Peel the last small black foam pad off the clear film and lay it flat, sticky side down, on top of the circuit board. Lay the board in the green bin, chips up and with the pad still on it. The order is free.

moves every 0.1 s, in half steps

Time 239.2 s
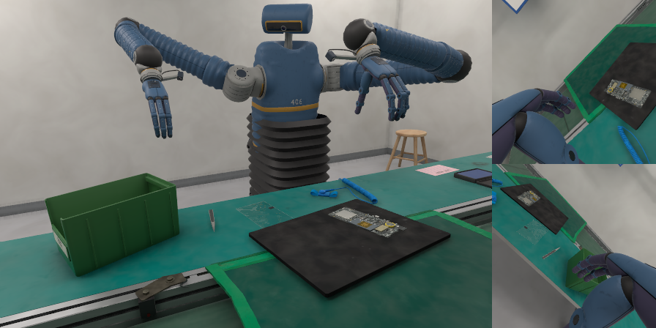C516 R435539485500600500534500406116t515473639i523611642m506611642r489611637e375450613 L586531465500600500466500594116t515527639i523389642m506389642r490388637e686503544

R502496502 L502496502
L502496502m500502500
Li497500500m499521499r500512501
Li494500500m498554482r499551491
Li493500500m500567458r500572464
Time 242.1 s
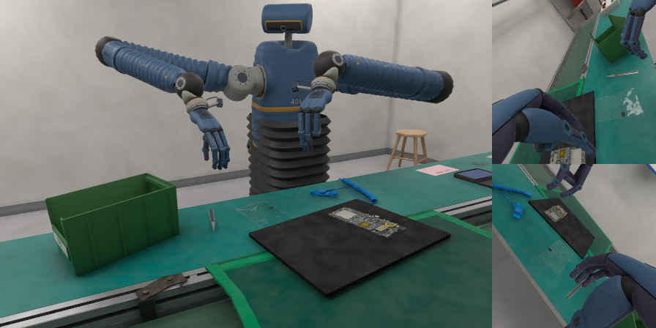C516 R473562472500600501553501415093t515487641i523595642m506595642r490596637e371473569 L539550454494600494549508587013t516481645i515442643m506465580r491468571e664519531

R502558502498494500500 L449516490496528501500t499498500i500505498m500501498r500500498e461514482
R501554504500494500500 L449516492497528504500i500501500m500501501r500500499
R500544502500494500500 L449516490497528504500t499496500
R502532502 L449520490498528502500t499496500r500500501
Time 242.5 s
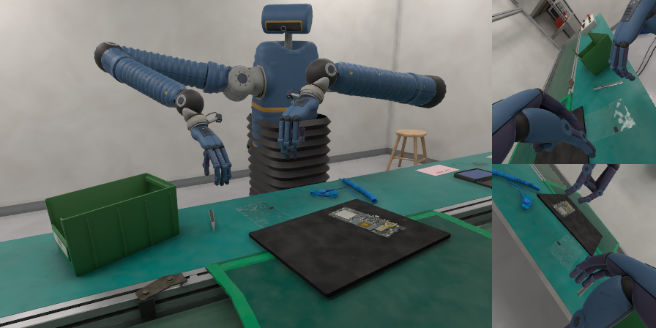C516 R472575472500600500557500418093t515487641i523595642m506595642r490596637e371478566 L526555451491599493568511572012t516481645i515443643m506465580r491468570e656523528

R502522502500498500500 L451522490496528501500
R501512504500498500500 L451524492495528503500t498496500
L454530493498528502500
R502496502 L460536494498528502500t499496500
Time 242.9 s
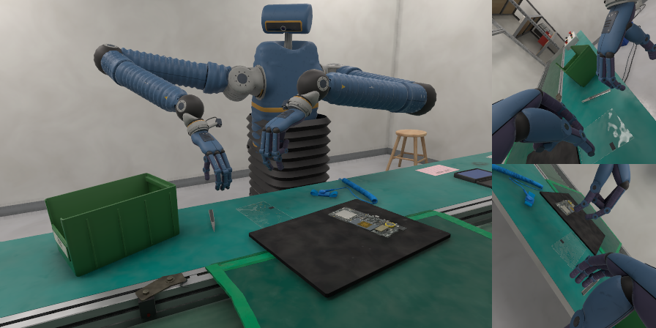C516 R472577472500600500557500418093t515487641i523595642m506595642r490596637e370480565 L516560449490599493580512558010t516478645i515443643m506465580r491468570e647528525

L465540493496528501500e460532494
L473546495498520502500t499497499e464532495
L480548498t499497499e472532499
L490542500t499498500i500503499m501501500r500500499
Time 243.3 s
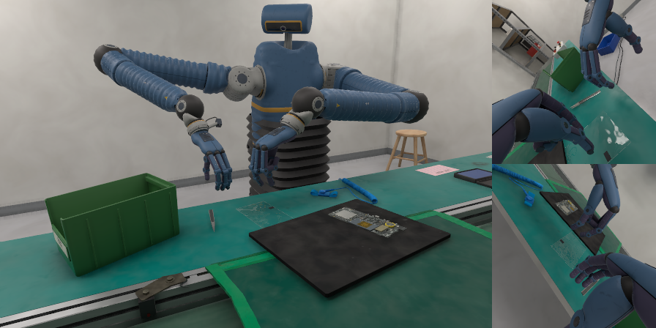C516 R472578472500600500557500418093t515487641i523595642m506595642r490596637e371480565 L510571447488599494588514546007t516476644i515443643m506465580r491468570e641534524

R502496502 L496530501t499497500i500504498m501501497r500500497
L500518502t499498500i500499500m500501500r500500501
L500506502t498499499m500501501r500500501
L502498502
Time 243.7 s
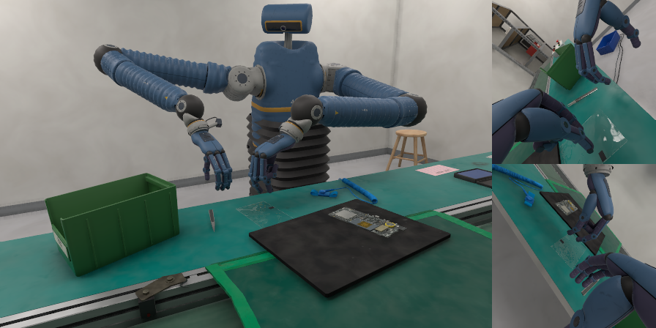C516 R472578472500600500557500418093t515487641i523595642m506595642r490596637e370480565 L509576447488599494588514546005t516474644i516443642m506465580r491468570e640537525

Lt499499499
Lt499500499m500501501
hold
Lm500501501
R501492504 L501492504
hold
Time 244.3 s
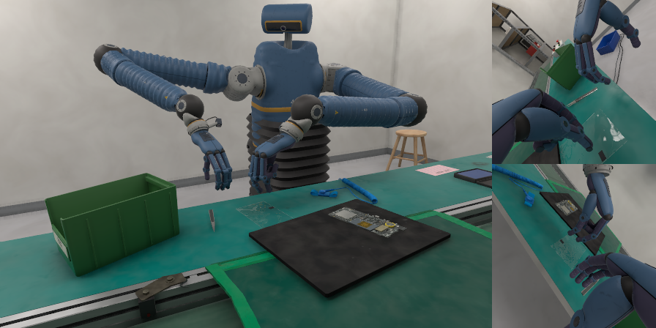C516 R472577472500600500557500418093t515487641i523595642m506595642r490596637e370480565 L509575447488599494588514546003t517472644i516443642m506465581r491468570e640537525

hold
L502496502m500501501
hold
R502496502 L502498502
L500510498503500494500t499502498e483478491
L499526494507498487500e471456484
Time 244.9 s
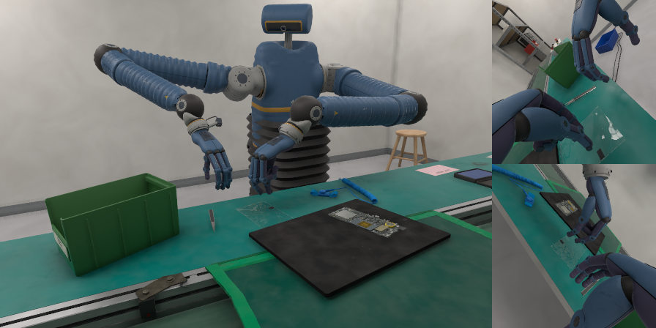C516 R473577472500600500557500418093t515487641i523595642m506595642r490596637e371480565 L509577447489599495588512546003t517471644i516443642m506465581r491468570e640535524

R502496502 L498534491507496483500e460464484
L497536493507496485500e458488488
L501534496506498491500e469506494
L502526500
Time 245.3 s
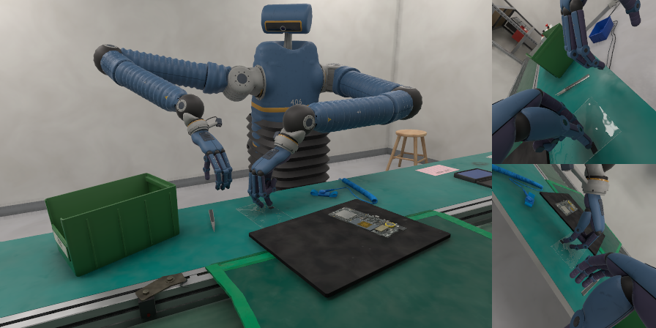C516 R473577472500600500557500418093t515487641i523595642m506595642r490596637e371480565 L509586445500600500587500549000t517468644i516443642m506465581r491468570e634531522

L502518502
L502512502
L502508502t498507499i499500500
Lt497508499
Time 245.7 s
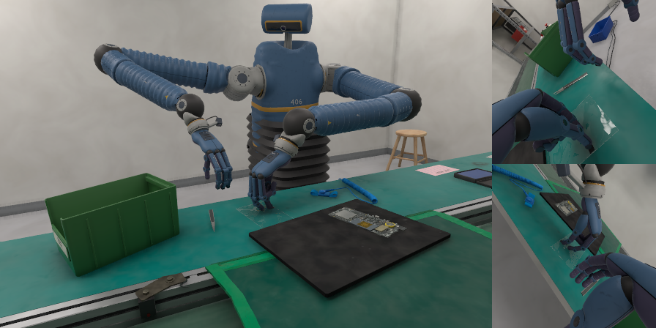C516 R473577472500600500557500418093t515487641i523595642m506595642r490596637e371480565 L509587445499600500587501549000t517469644i515443642m506465582r491468570e634532522

Lt497509499
Lt497509499
hold
Lt497511498i500496501
L507508503i500498501
